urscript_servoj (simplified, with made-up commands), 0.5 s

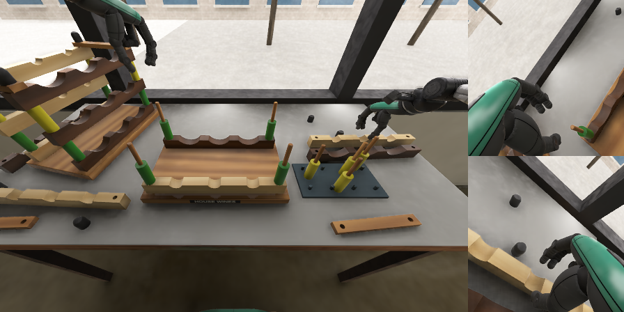R joints 118 59 -118 61 107 -42 -4, 681 -475 826, 0 0 -100, 100 3 0, 43, tips 15 17 124, 24 76 126, 6 76 125, -10 40 66, -22 39 60. L joints 116 48 -72 80 88 -80 7, 639 222 1058, 0 1 -100, -90 44 0, 40, tips 15 -19 124, 23 -74 125, 6 -75 126, -10 -41 66, -22 -39 59. Torso joints 145. Base. Head 0 30. Camera 202 0 1183, 70 0 -71, 0 -100 0
right: servoj([2.0656, 1.0335, -2.0659, 1.0687, 1.8646, -0.7299, -0.0694])
right: rq_move(140)
right: set_thumb([0.015, 0.017, 0.124])
right: set_index([0.024, 0.076, 0.126])
right: set_middle([0.006, 0.076, 0.125])
right: set_ring([-0.010, 0.040, 0.066])
right: set_little([-0.022, 0.039, 0.060])
left: servoj([2.0254, 0.8390, -1.2546, 1.4012, 1.5366, -1.4036, 0.1268])
left: rq_move(148)
left: set_thumb([0.015, -0.019, 0.124])
left: set_index([0.023, -0.074, 0.125])
left: set_middle([0.006, -0.075, 0.126])
left: set_ring([-0.010, -0.041, 0.066])
left: set_little([-0.022, -0.039, 0.059])
set_torso([0.145])
set_base([0.000, 0.000, 0.0000])
set_head([-0.0032, 0.5317])

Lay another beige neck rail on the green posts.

right: servoj([2.0311, 1.0359, -2.0673, 1.0767, 1.8497, -0.6892, -0.0499])
right: rq_move(161)
right: set_thumb([0.015, 0.024, 0.124])
right: set_index([0.024, 0.071, 0.125])
right: set_middle([0.006, 0.073, 0.124])
right: set_ring([-0.010, 0.041, 0.066])
right: set_little([-0.021, 0.039, 0.059])
left: rq_move(149)
left: set_little([-0.021, -0.040, 0.059])
set_base([0.000, 0.000, -0.0002])
set_head([-0.0043, 0.5313])
